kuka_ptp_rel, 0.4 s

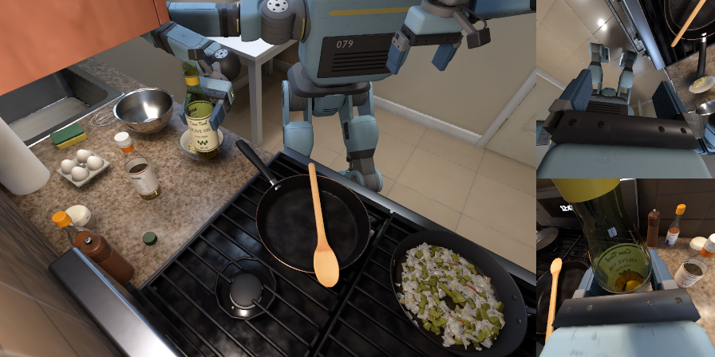R joints 73 97 -71 137 18 -66 -97, 492 -533 269, 88 -41 -24, -42 -91 0, 62. L joints 118 8 -88 86 117 -98 80, 508 -61 379, 0 0 -100, 0 -100 0, 94. Torso joints 288. Camera 1026 -452 684, -63 9 -77, 14 99 0

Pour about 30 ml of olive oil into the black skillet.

R: PTP_REL {A1 2.14, A2 13.55, A3 -6.41, A4 -0.47, A5 -2.07, A6 9.29, A7 2.76}
R: GRIP(52.1)
L: PTP_REL {A1 -0.10, A2 0.00, A3 -0.07, A4 0.04, A5 -0.07, A6 0.09, A7 -0.01}
SET_torso({t1 1.2})
